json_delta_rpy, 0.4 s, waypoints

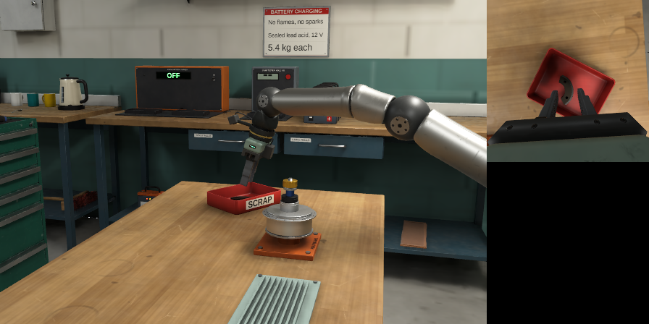R 768 -202 75, 29 0 -96, -2 -100 0, 38. Camera 418 1104 406, 26 -94 -21, -96 -27 0

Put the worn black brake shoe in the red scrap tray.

{"arm": {"position": {"x": -59.3, "y": 16.0, "z": 67.8}, "rotation": {"roll": 0.0, "pitch": 6.4, "yaw": 7.9}, "grip": 0.76}}
